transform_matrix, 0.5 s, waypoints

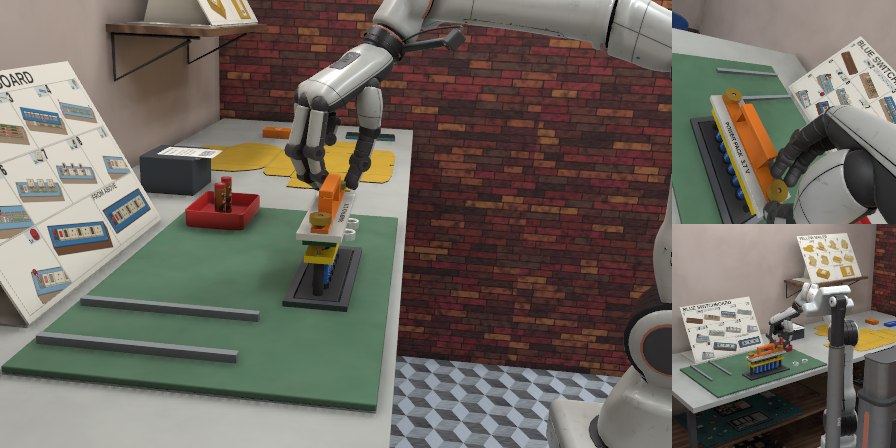R 542 -64 132, 1 0 -100, 80 60 0, 28, tips 21 42 176, 33 92 178, 9 91 178, -14 57 94, -30 55 84. Base. Camera 439 895 368, 10 -95 -30, -99 -12 4
matrix: -0.599 0.800 0.006 0.542 0.800 0.600 -0.002 -0.064 -0.005 0.003 -1.000 0.132; gripper: 0.028; thumb: 0.021 0.042 0.176; index: 0.033 0.092 0.178; middle: 0.009 0.091 0.178; ring: -0.014 0.057 0.094; little: -0.030 0.055 0.084
base: 0.000 0.000 0.000

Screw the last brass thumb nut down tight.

matrix: -0.475 0.880 -0.001 0.541 0.880 0.475 0.003 -0.063 0.003 0.000 -1.000 0.130; gripper: 0.004; thumb: 0.023 0.060 0.172; index: 0.032 0.082 0.176; middle: 0.009 0.082 0.175; ring: -0.014 0.057 0.090; little: -0.029 0.056 0.081
